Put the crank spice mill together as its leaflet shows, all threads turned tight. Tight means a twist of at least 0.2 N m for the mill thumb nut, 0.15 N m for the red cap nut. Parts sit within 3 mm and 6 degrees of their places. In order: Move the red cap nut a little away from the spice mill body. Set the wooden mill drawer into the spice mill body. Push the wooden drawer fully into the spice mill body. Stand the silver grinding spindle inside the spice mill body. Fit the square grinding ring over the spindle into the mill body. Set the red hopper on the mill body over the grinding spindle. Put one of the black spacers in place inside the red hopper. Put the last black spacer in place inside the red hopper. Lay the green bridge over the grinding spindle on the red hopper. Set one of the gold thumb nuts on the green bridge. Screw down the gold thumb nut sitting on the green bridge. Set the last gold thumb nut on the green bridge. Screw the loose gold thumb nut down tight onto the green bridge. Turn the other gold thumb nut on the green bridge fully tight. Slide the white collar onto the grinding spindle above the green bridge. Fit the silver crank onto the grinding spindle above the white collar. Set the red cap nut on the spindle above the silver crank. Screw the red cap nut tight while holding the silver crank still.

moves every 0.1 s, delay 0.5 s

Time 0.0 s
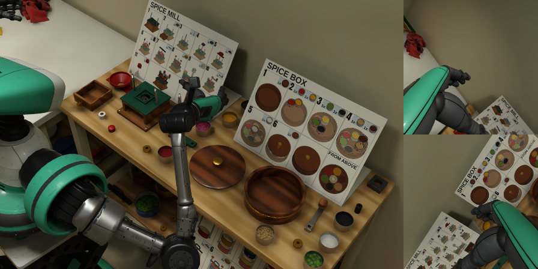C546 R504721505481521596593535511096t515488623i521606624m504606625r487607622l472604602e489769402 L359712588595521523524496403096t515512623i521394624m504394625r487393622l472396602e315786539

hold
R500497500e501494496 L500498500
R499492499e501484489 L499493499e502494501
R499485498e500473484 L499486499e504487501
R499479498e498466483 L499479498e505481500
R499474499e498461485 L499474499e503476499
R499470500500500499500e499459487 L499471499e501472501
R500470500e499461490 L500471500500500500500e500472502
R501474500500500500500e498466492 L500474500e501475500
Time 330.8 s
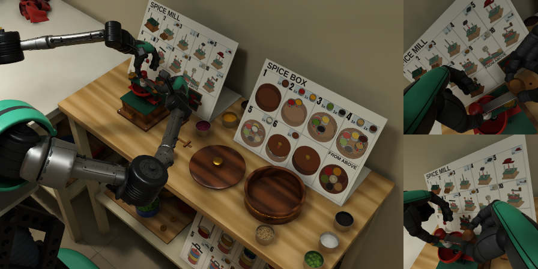C546 R470762555434547558566500575010t516529624i515565625m507545563r490543556l478542551e469726427 L457760572500600500434500425044t514484625i524425625m507425625r490460566l478461560e356721551

L499499502
L498499503
L498499505t499492499
L498500506
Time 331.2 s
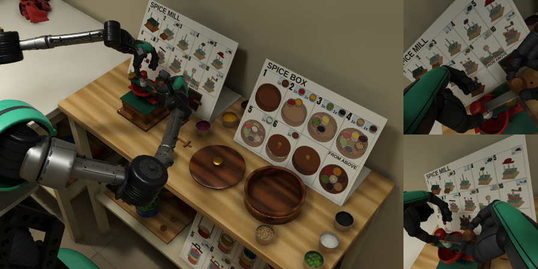C546 R470762555434547558566500575010t515529624i515565625m507545563r490543556l478542551e469726427 L457760572500600500434500425043t515483625i524425625m507425625r490460566l478461560e355721551

L498499506t499492499
L499499506t499491499
L500499506
L501500506
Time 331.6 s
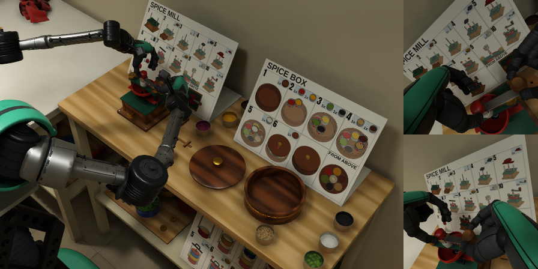C546 R470762555434547558566500575010t515529624i515565625m507545563r490543556l478542551e469726427 L456760572500600500434500425043t515483625i524425625m507425625r490460566l478461560e355721551

L501500505t501492499
L502500504t503494499
L502499503
L503499503t504498500
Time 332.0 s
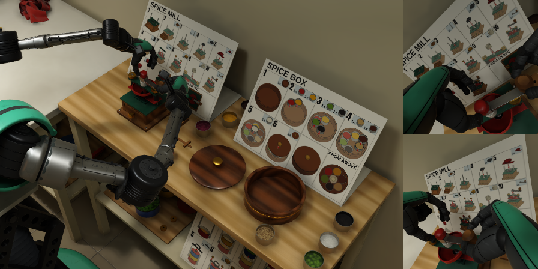C546 R470762555434547558566500575010t515529624i515565625m507545563r490543556l478542551e469726427 L455760574500600500434500425042t513482624i524425625m507425625r490460566l478461560e354721552

L503499503t504500500
L504499502t504501500
L504500502t505501500
L505500502t505500500
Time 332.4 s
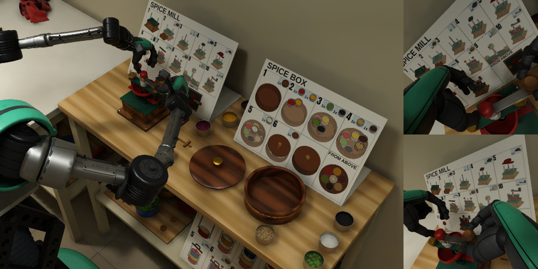C546 R471762555434547558566500575010t515529624i515565625m507545563r490543556l478542551e469726427 L456761576500600500434500425037t512476624i524425625m507425625r490460566l478461560e354721552

L505499501t506500500
L506499500
L506499498t506500501
L506500497
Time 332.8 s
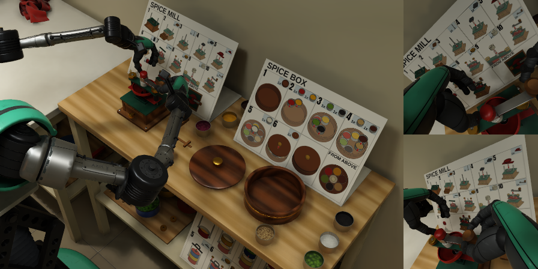C546 R471762555434547558566500575010t515529624i515565625m507545563r490543556l478542551e469726427 L456760577500600500434500425039t513479624i524425625m507425625r490460566l478461560e355720551

L506500496t507500501
L506500495
L505500495t508503500
L505500494
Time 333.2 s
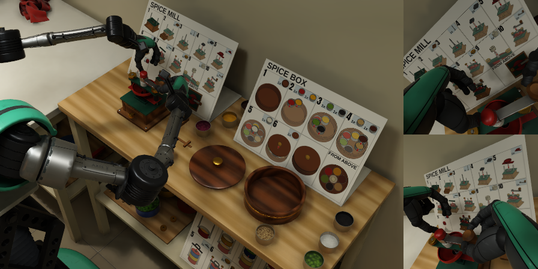C546 R471762555434547558566500575010t515529624i515565625m507545563r490543556l478542551e469726427 L458760579500600500434500425040t513480624i524425625m507425625r490460566l478461560e357720550

L504500493t508506501
Rt502511497 L503500493t505509501
L501501494t503510501
L501501494t500511501
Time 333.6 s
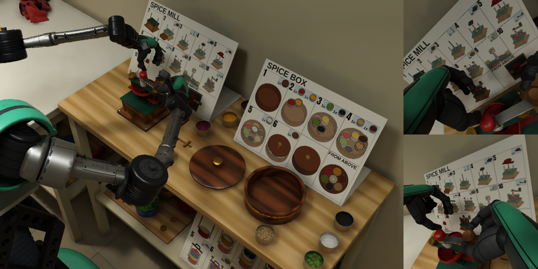C546 R471762555434547558566500575010t514529624i515565625m507545563r490543556l478542551e469726427 L460760578500600501434500425037t513477624i524425625m507425625r490460566l478461560e359719550

L500501494t498512501
L499501493t497513501
L498501493t496513501
L496501494t495514501
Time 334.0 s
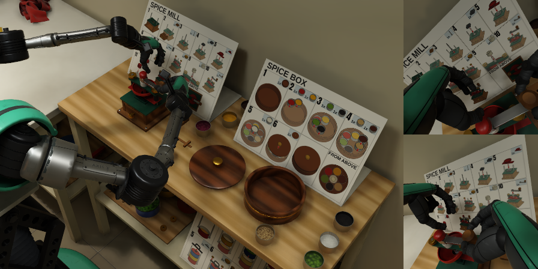C546 R471762555434547558566500575010t515529624i515565625m507545563r490543556l478542551e469726427 L462760577500600501434500425036t520476624i524425625m507425625r490460566l478461560e360719549

L495501495t493513500
L494501496t492510500
L495501497t491507500
L495501499t492502500
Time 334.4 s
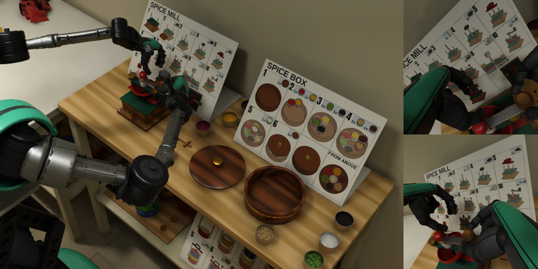C546 R471762555434547558566500575010t515529624i516565625m507545563r490543556l478542551e469726427 L462760574500600500434501425039t521479624i524425625m507425625r490460566l478461560e361719549

L495501499t494498499
L495500499t496495499
L495500499t497493499e495498504
L496499499t498492500
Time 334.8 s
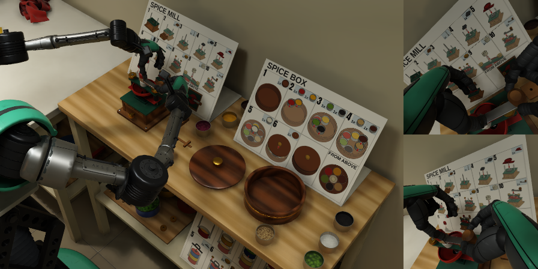C546 R470762555434547558566500575010t516529624i516565625m507545563r490543556l478542551e469726427 L461760572500600500434500425050t518490625i524425625m507425625r490460566l478461560e360720549

L496499500t499492500
L495500501t500492500
L495500502t500492500
L496499503t500492499
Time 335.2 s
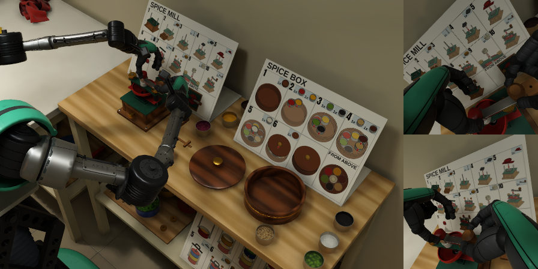C546 R470762555434547558566500575010t516529624i515565625m507545563r490543556l478542551e469726427 L459761572500600500434500424050t512490624i524425625m507425625r490460566l478461560e358721550

L496499504
Lt499493499
Lt498492499
hold
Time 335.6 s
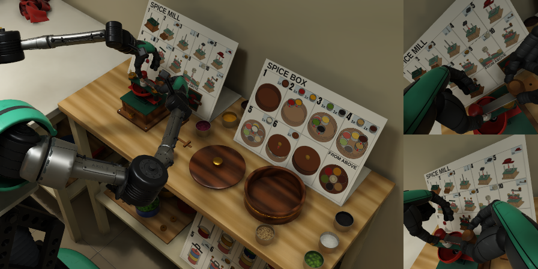C546 R470762555434547558566500575010t516529624i515565625m507545563r490543556l478542551e469726427 L458760571500600501434500425045t514485625i524425625m507425625r490460566l478461560e356721551

hold
L499500503t498492499
L498500504t498491499
L498499505
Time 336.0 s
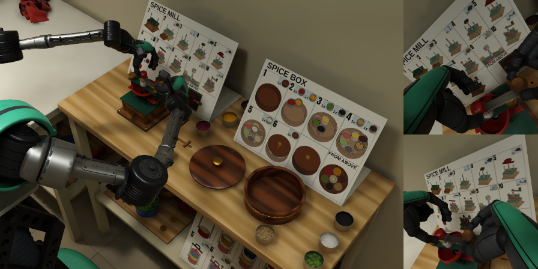C546 R470762555434547558566500575010t516529624i515565625m507545563r490543556l478542551e469726427 L456760572500600500434500425044t515484625i524425625m507425625r490460566l478461560e355721551

L498499505
L499499506
L500499506
L501499505
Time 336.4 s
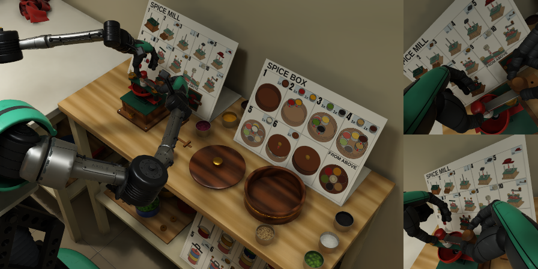C546 R470762555434547558566500575010t516529624i515565625m507545563r490543556l478542551e469726427 L456761572500600501434500425043t515483625i524425625m507425625r490460566l478461560e355721551

L502499504t502494499
L502500504t503496499
L502500504t504497500
L503500503t504499500
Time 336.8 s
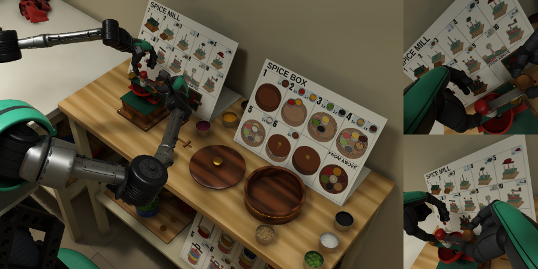C546 R471762555434547559566500575010t516529624i515565625m507545563r490543556l478542551e469726427 L455760575500600501434500425040t512480624i524425625m507425625r490460566l478461560e354721552

L504499502t504500500
L504499502t504501500
L504499502t505501500
L505499501
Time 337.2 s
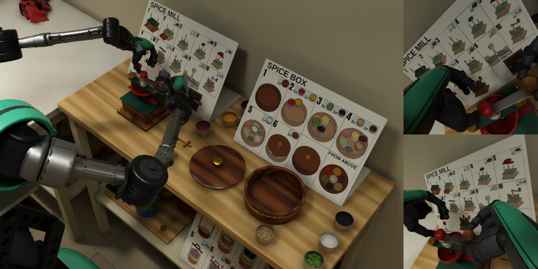C546 R471762555434547558566500575010t516529624i515565625m507545563r490543556l478542551e469726427 L455761576500600500434500425037t512477623i524425625m507425625r490460566l478461560e354720552

Rt499511497 L505500500t506501501
L505500499
L505500499
L505500498t505501500
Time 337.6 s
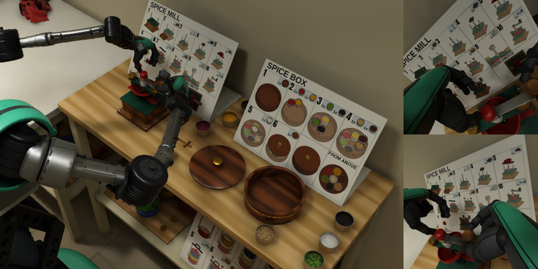C546 R471762555434547558566500575010t516529624i515565625m507545563r490543556l478542551e469726427 L457760578500600500434500425039t513479624i524425625m507425625r490460566l478461560e356720551

L506501497t506501500
L506501495t506502500
L506500494
L505500493t509502501
